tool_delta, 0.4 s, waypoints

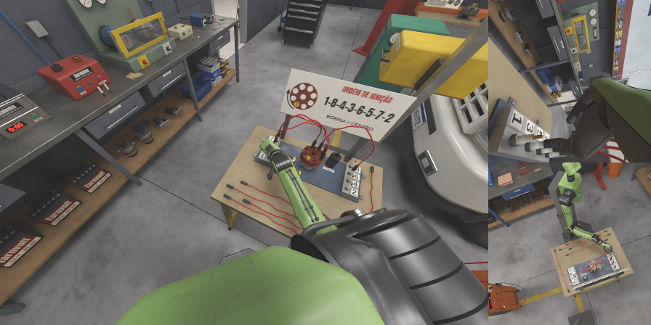R 134 657 534, 33 71 62, -69 -27 68, 15, tips 15 26 124, 15 68 125, 7 43 74, -10 41 66. Base. Head -18 56. Camera 799, 0 83 56, 100 0 0

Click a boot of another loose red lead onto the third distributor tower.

R540451487504532534489t501505499i500495499m500500500r500500499 B500500500
